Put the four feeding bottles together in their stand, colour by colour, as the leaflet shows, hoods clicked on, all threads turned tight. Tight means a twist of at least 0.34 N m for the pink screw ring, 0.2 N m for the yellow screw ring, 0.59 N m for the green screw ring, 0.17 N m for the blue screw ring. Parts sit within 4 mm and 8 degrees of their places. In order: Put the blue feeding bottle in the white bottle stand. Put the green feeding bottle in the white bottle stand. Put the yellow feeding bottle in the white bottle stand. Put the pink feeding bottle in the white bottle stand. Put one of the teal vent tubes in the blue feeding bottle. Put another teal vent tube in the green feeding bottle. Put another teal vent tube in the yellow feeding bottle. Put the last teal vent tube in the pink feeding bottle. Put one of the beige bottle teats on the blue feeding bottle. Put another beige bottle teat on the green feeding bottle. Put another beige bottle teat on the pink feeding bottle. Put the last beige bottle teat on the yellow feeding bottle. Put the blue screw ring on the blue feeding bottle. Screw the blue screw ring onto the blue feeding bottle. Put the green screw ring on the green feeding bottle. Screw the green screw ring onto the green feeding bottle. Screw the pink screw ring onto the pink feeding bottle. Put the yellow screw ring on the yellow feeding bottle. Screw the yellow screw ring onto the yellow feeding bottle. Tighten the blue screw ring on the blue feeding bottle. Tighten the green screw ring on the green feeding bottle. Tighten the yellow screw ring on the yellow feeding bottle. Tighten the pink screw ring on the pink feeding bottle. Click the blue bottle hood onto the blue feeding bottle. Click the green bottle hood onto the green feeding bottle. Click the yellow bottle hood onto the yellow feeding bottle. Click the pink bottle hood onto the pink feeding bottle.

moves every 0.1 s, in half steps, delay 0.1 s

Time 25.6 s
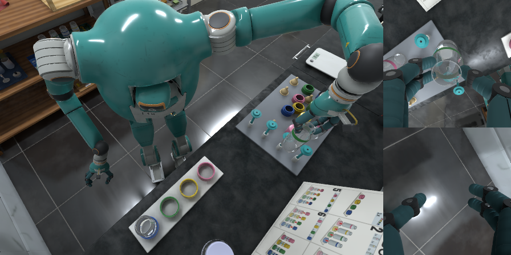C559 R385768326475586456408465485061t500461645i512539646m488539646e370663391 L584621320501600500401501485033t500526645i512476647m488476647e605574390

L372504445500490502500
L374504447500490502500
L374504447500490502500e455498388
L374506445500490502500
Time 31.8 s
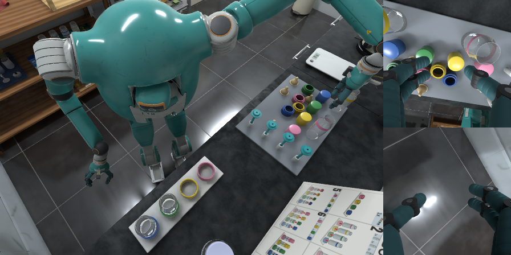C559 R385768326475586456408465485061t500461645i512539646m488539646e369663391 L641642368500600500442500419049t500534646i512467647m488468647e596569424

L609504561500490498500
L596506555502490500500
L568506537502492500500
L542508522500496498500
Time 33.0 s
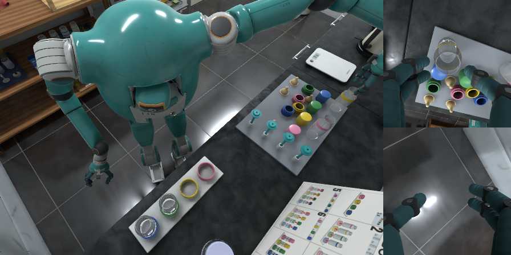C559 R385768326475586456408465485061t500461645i512539646m488539646e369663391 L671645385500600500450500413049t500534646i512467647m488468647e602575413

L500530500
L500516500
L500506500
hold
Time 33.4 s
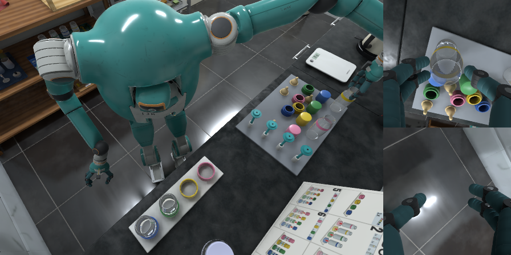C559 R385768326475586456408465485061t500461645i512539646m488539646e369663391 L671651385500600500450500413049t500534646i512467647m488468647e603577411

hold
Lt500496500i500505500m500505500
Lt500495500m500506500
Lt500495500i500506500
Lt500495500i500506500m500506500
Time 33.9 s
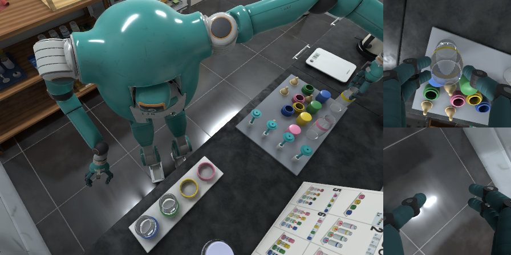C559 R385768326475586456408465485061t500461645i512539646m488539646e369663391 L671652385500600500450500413043t500531646i512470647m488471647e603577411

Lt500495500i500506500m500506500
Lt500495500i500506500m500506500
Lt500497499i500503499m500502499
Lt500492497i500506498m500505498
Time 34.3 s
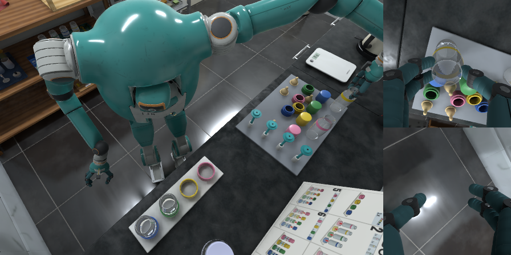C559 R385768326475586456408465485061t500461645i512539646m488539646e369663391 L671651385500600500450500413034t500527646i512475647m488476647e603577411

Lt500487496i500509497m500509497
Lt500486496i500510497m500510497
L500496500i500511497m500511497
L498484500
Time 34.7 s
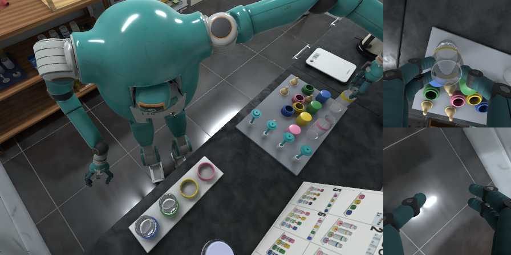C559 R385768326475586456408465485061t500461645i512539646m488539646e369663391 L671651385500600500450500413033t500526645i512476647m488476647e603577411

L494466496
L470448484
L444434470
L422426459
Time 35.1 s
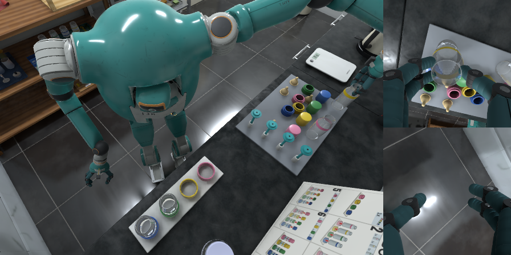C559 R385768326475586456408465485061t500461645i512539646m488539646e369663391 L664641381500600500450500413033t500526645i512476647m488476647e600572418

L410424451500502500500e476482546
L404426449500504502500
L402428447500504502500
L402432447500504502500
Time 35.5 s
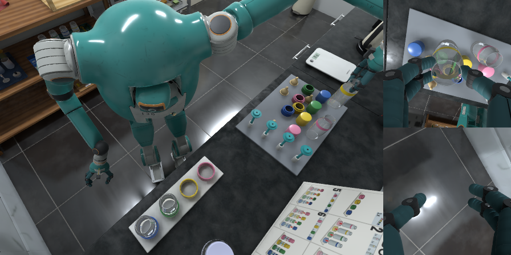C559 R385768326475586456408465485061t500461645i512539646m488539646e369663391 L646626371501600500448500414033t500526645i512476647m488476647e596569425

L400440445500504502500
L391464441500504504500
L385490439500504504500e510506488
L381504435500506504500e516510478
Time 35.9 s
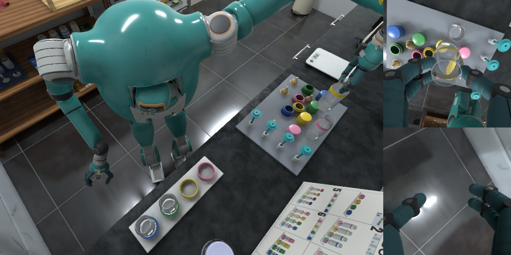C559 R385768326475586456408465485061t500461645i512539646m488539646e369663391 L624616359501600500446501416033t500526645i512476647m488476647e594567427

L381510435e518508466
L379514435500504502500
L381512437500504502500
L383510437500504504500
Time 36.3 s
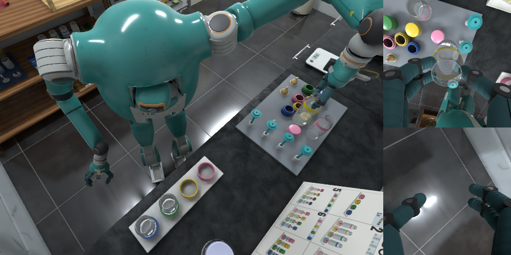C559 R385768326475586456408465485061t500461645i512539646m488539646e369663391 L598618344502600500443501418033t500526645i512476647m488476647e598569419

L381512437500506504500
L381512437
L379510437498504502500e511516380
L379510437500504502500e501514372
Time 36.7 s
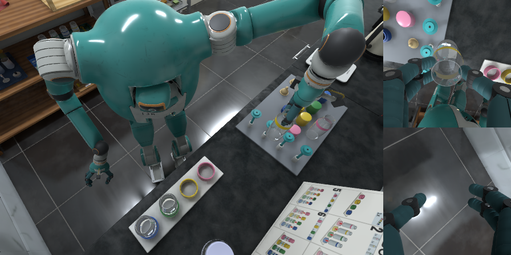C559 R385768326475586456408465485061t500461645i512539646m488539646e369663391 L573621330501600501440501420033t500526645i512476647m488476647e604573399

L381510437500504502500e487514362
L383514439500504502500e473516364
L383514439500504502500e457508368
L385526439500504502500
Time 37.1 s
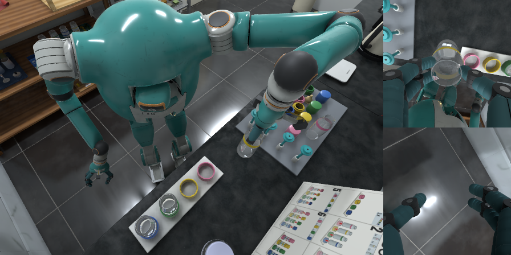C559 R385768325475586456408465485061t500461645i512539646m488539646e369663391 L547623316501600501438501422033t500526645i512476647m488476647e602576369

L389536441498504502500
L391546443498504502500
L392550445500504500500
L400550449500504500500
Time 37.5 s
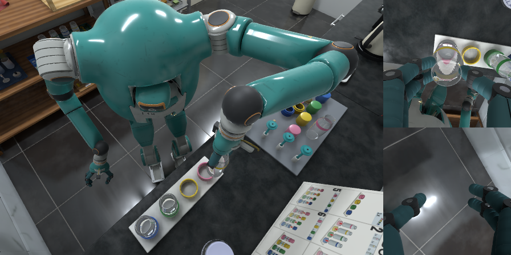C559 R385768326475586456408465485061t500461645i512539646m488539646e370663391 L520633301501600501435501424033t500526645i512476647m488476647e583582337

L410546453
L434532467498502502500
L462520480
L484508490
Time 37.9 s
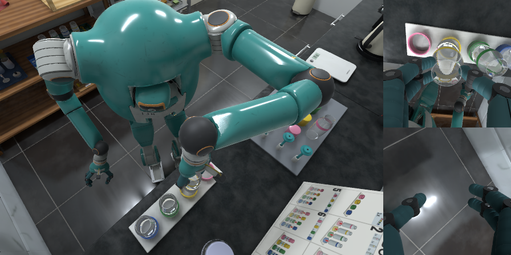C559 R385768326475586456408465485061t500461645i512539646m488539646e370663391 L505640293500600501434501425033t500526645i512476647m488476647e572586327

hold
hold
L500500500
L500502500
L500512502500500498500
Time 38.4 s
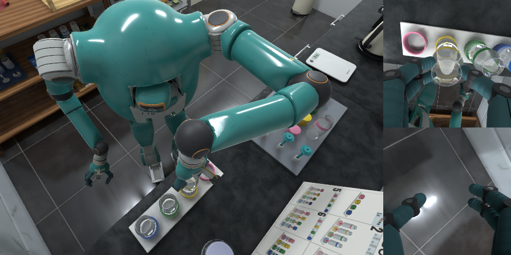C559 R385768326475586456408465485061t500461645i512539646m488539646e370663391 L504641293500600500434500425033t500526645i512476647m488476647e570587325

L498524504498500496500
L498538504
L500544502
L502536500
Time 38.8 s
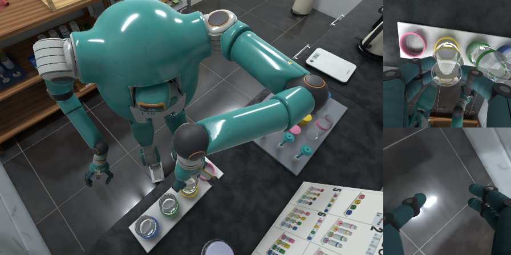C559 R385768326475586456408465485061t500461645i512539646m488539646e370663391 L504647293502600499434501425033t500526645i512476647m488476647e570589325

L500524500
hold
hold
L500500500
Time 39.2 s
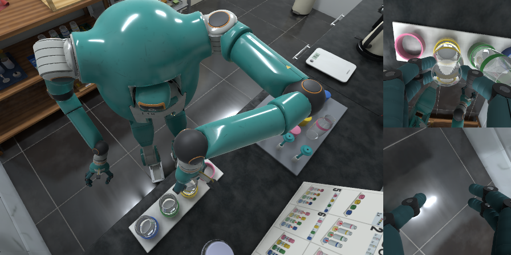C559 R385768326475586456408465485061t500461645i512539646m488539646e370663391 L504652293502600499434501425033t500526645i512476647m488476647e570593325

hold
Lt500490497i500508498m500508498
Lt500497499i500503499m500503499
L500498500t500501500i500499500m500499500
Lt500502500i500498500m500498500
L500494500t500503500i500497500m500497500
L500480500t500504500i500496500m500496500
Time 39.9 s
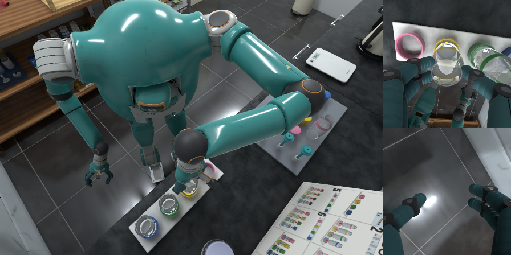C559 R385768326475586456408465485061t500461645i512539646m488539646e370663391 L504652293502600499434501425037t500528645i512474647m488475647e570593325

L504466500t500506500i500493500m500493500
L522462506t500504500i500495500e516470514
L546464512
L582476519
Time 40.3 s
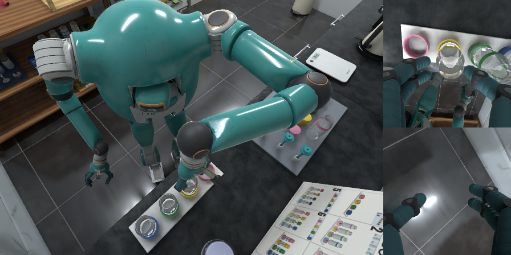C559 R385768325475586456408465485061t500461645i512539646m488539646e370663391 L507644294502600499434501425048t500533645i512468647m488468647e572588326

L614494529
L632502535
L634502535
L634500535
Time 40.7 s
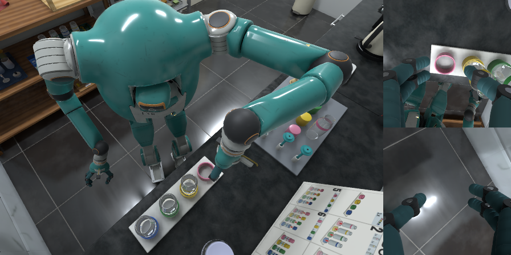C559 R385768326475586456408465485061t500461645i512539646m488539646e370663391 L532643301501600499434500425049t500533645i512468647m488467647e589587342

L634500535
L636502535e547484612
L634502535502502500500e535476610
L630502533
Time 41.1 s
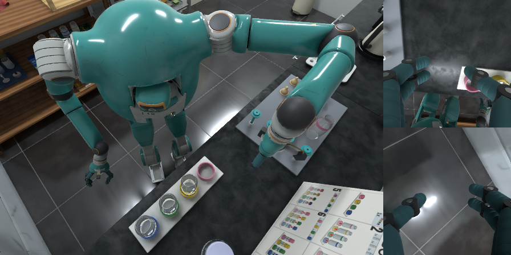C559 R385768326475586456408465485061t500461645i512539646m488539646e369663391 L565643310500600500433500425049t500533645i512468647m488467647e604583373

L616500529500500500500
L586500521
L552500514
L524500506
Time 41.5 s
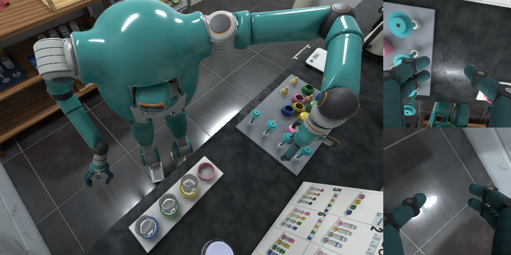C559 R385768326475586456408465485061t500461645i512539646m488539646e369663391 L584643315500600500433500425049t500533645i512468647m488467647e606581385

hold
L500500500
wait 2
B498495504
B495487510
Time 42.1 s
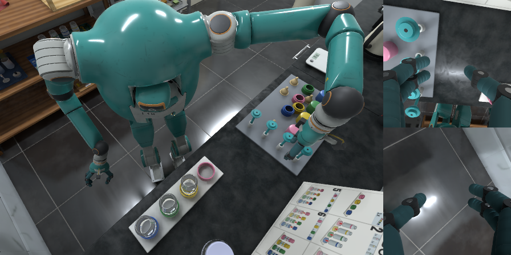C559 R385768326475586456408465485061t500461645i512539646m488539646e369663391 L585643316500600500433500425049t500533645i512468647m488467647e606581387

B492479516
B491473519
B490472521
B491474520
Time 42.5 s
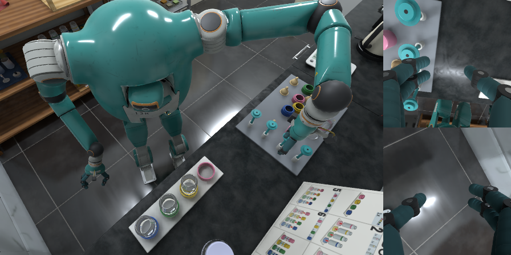C559 R378768322477586455408465480061t500461645i512539646m488539646e357663386 L578643322500600500437500422049t500533645i512468647m488467647e594581396

B493479516
B495487510
hold
hold
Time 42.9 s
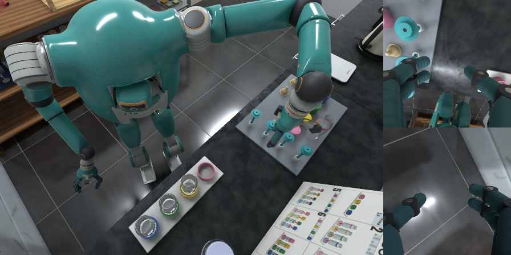C559 R373768318479586454409465476061t500461645i512539646m488539646e351663382 L572643327500600500440500420049t500533645i512468647m488467647e587581400

hold
hold
hold
hold
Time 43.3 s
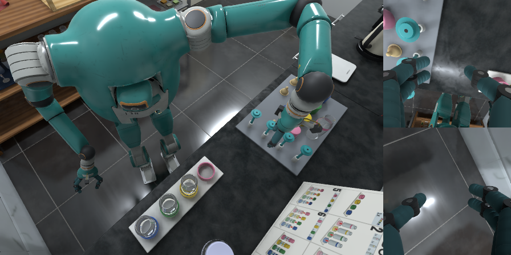C559 R373768318479586454409465476061t500461645i512539646m488539646e351663382 L573643327500600500440500420049t500533645i512468647m488467647e587581400

hold
L516500506
L536498514
L568496525
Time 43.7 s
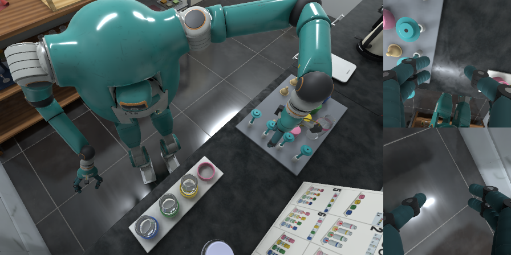C559 R373768318479586454409465476061t500461645i512539646m488539646e351663382 L574643328500600500440500420049t500534645i512468647m488467647e587581400

L596496535
L614496543
L624496547
L624496547
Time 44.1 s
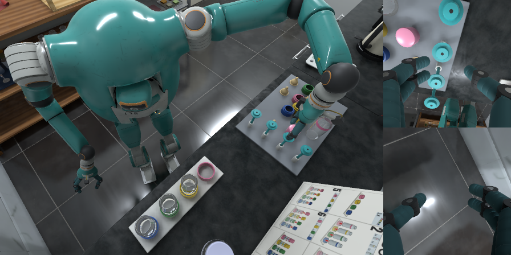C559 R373768318479586454409465476061t500461645i512539646m488539646e351663382 L597642336499600500441500420049t500534645i512468647m488467647e586579410

L624496549
L616498545
L604500539
L578504529
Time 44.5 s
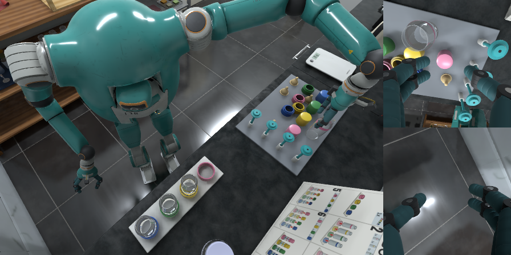C559 R373768318479586454409465476061t500461645i512539646m488539646e351663382 L620641346499600500441499420049t500534645i512468647m488467647e586579411

L546506518
L520504508
hold
hold
